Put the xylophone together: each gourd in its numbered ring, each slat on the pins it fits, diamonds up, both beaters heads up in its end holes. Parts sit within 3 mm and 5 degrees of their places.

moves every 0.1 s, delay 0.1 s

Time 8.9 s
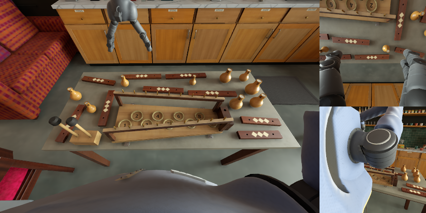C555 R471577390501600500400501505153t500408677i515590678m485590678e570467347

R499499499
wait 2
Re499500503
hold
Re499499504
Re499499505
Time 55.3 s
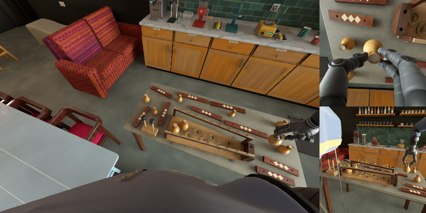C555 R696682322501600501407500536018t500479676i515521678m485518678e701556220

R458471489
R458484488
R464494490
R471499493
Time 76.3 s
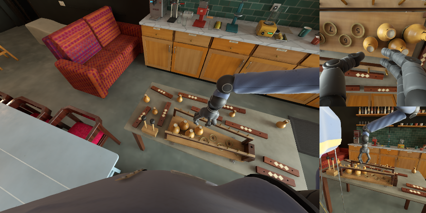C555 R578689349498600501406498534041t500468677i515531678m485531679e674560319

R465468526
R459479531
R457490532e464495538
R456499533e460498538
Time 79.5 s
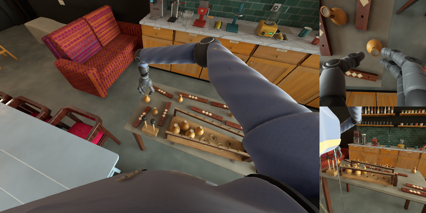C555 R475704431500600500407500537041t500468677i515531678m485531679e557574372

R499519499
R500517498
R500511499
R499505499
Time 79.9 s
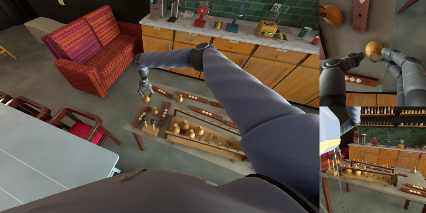C555 R475712430500600499407500537041t500468677i515531678m485531679e554579371

hold
hold
hold
R500499499t500505500i500495500m500494500
R500500499
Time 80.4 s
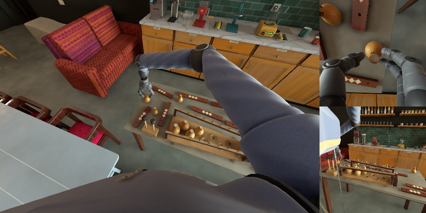C555 R475713431500600500407500537041t500468677i515531678m485531679e554580371

Rt500505500i500495500m500494500
Rt500505500i500495500m500494500
Rt500505500i500495500m500494500
Rt500505500i500495500m500494500
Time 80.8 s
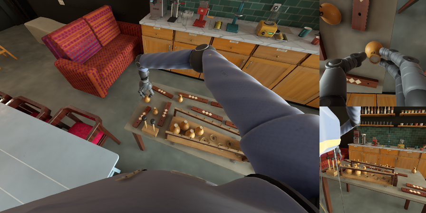C555 R475713431500600500407500537029t500474677i515526678m485524679e554580371

R499499499t500505500i500495500m500494500
Rt500505500i500495500m500494500
Rt500501500i500495500m500499499
Rt500503499i500498499m500496498
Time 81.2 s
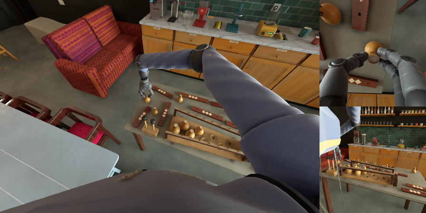C555 R475713431500600500407500537018t500479677i515520679m485518679e554580371

Rt500507497i500496498m500493497
Rt500512496i500493497m500491497
Rt500511496
R499497499m500491497
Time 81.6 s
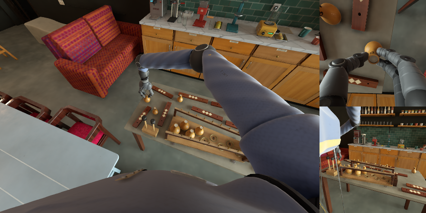C555 R475713431500600500407500537016t500480677i515519678m485518678e554580371

R499490498m500490497
R500480498t500510496e500488503
R502467496i500492498e509478504
R506456494t500511496i500492497
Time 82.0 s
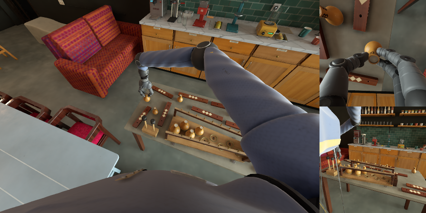C555 R475708430500600500407500537016t500480676i515519678m485518678e555578371

R513450488m500489496
R519450482
R527456476e540471502
R532463471e541462500
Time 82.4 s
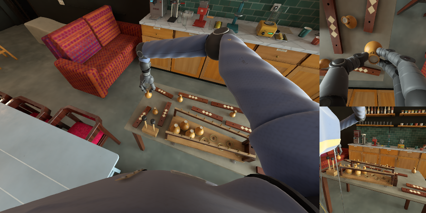C555 R483687423500600501407500537015t500480676i515518678m485518678e573562374

R537473466e543467498
R539480464
R541486462499500499500
R542488462e548490490
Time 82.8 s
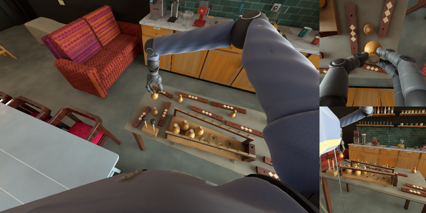C555 R497679411500600501407500537015t500480676i515518678m485518678e588552372

R542489462e547489488
R542489462
R542490461499499500500
R541489462
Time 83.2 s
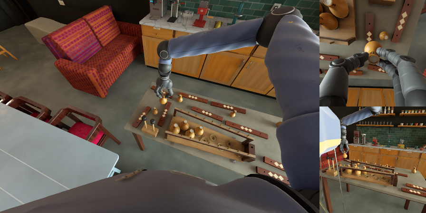C555 R515675396500600501407500537015t500480676i515518678m485518678e608548367

R542489462e545491480
R542489462
R541489462
R541490462
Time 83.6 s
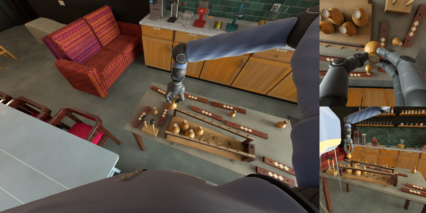C555 R534670379500600501407499536015t500480676i515518678m485518678e632544356

R542490462e545494471
R542490462e544493469
R542489462e542495467
R541488463e543496464
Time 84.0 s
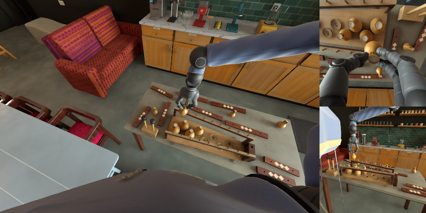C555 R550666365500600501407499536015t500480676i515518678m485518678e646541347

R542489462e544497460
R542490462e543498457
R542491462e542498454
R542494462500500499500e543500450
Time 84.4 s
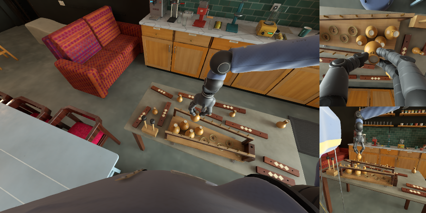C555 R567662350500600501407499536015t500480676i515518678m485518678e664539331

R541501462
R540510463
R534524469
R528537475e522524465
